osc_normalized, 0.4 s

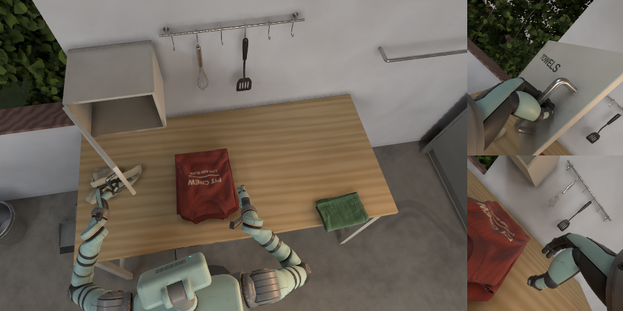R 438 -238 978, 42 0 -91, 91 0 42, 50, tips 13 8 104, 18 71 105, 3 71 105. L 483 231 1214, 61 -79 0, -79 -61 0, 0, tips 12 -34 104, 18 -41 105, 3 -40 105. Base. Camera -53 -126 2335, 46 -7 -89, -15 -99 0

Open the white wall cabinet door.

[-0.001, 0.005, 0.002, 0.000, 0.000, 0.000, -0.24, 0.000, 0.000, 0.000, 0.000, 0.000, 0.000, 0.000, 0.000, 0.000, -0.045, 0.086, 0.000, 0.000, 0.005, -0.060, 1.00, 0.006, -0.001, -0.004, -0.005, 0.007, 0.000, 0.000, 0.000, 0.000, 0.000, 0.000, 0.000]
